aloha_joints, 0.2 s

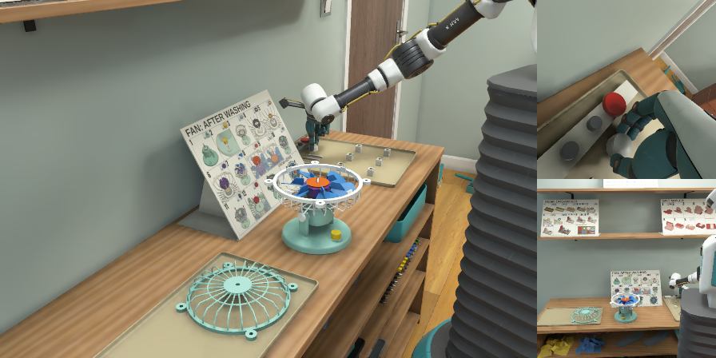R joints -4 49 52 22 -80 123, 150 -721 29, 0 -1 -100, -79 -62 0, 24, tips 16 29 124, 24 67 125, 6 67 125, -10 40 60, -21 40 54. Torso joints 455. Base. Camera 1281 449 627, -57 -71 -41, -78 63 -2
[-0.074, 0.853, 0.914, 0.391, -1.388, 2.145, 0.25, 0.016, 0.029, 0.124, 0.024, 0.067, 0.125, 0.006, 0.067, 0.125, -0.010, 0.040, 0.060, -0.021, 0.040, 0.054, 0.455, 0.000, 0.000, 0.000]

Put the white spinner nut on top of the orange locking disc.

[-0.138, 0.898, 1.004, 0.450, -1.427, 2.179, 0.09, 0.017, 0.045, 0.120, 0.023, 0.060, 0.123, 0.006, 0.059, 0.122, -0.010, 0.041, 0.057, -0.021, 0.041, 0.052, 0.455, 0.000, 0.000, 0.000]
